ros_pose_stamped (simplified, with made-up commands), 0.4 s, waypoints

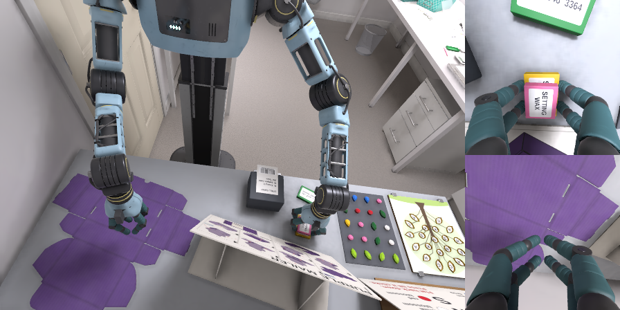R 573 -100 896, 19 3 -98, -17 98 0, 4, tips 19 -10 131, 19 10 131, -19 10 131, -19 -10 132. L 477 436 795, 0 0 -100, 18 98 0, 44, tips 19 29 130, 19 -32 131, -19 -31 131, -19 29 131. Base. Camera 792 129 1582, -59 4 -81, -8 99 10
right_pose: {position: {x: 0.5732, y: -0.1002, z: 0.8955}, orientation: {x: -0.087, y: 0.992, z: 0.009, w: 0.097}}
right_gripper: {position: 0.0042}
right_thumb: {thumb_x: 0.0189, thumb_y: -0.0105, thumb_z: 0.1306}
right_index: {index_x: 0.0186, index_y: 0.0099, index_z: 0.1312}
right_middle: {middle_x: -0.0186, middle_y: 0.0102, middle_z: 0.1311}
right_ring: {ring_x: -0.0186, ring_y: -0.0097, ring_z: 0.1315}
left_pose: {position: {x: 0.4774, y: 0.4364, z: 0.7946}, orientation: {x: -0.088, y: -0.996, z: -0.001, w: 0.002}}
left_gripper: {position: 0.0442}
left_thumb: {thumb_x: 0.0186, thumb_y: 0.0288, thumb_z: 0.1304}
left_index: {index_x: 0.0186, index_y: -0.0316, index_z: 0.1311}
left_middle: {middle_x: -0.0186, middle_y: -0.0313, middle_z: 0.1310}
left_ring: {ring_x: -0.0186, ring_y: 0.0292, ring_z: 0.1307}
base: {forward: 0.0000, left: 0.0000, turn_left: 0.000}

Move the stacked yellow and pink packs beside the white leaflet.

right_pose: {position: {x: 0.6142, y: -0.1738, z: 0.8997}, orientation: {x: -0.004, y: 0.980, z: 0.035, w: 0.197}}
right_gripper: {position: 0.0037}
right_index: {index_x: 0.0186, index_y: 0.0099, index_z: 0.1313}
right_middle: {middle_x: -0.0186, middle_y: 0.0099, middle_z: 0.1313}
right_ring: {ring_x: -0.0186, ring_y: -0.0096, ring_z: 0.1315}
left_pose: {position: {x: 0.4774, y: 0.4364, z: 0.7945}, orientation: {x: -0.088, y: -0.996, z: -0.001, w: 0.002}}
left_gripper: {position: 0.0293}
left_thumb: {thumb_x: 0.0186, thumb_y: 0.0155, thumb_z: 0.1271}
left_index: {index_x: 0.0186, index_y: -0.0096, index_z: 0.1255}
left_middle: {middle_x: -0.0186, middle_y: -0.0095, middle_z: 0.1254}
left_ring: {ring_x: -0.0186, ring_y: 0.0096, ring_z: 0.1253}
base: {forward: -0.0001, left: 0.0002, turn_left: 0.000}
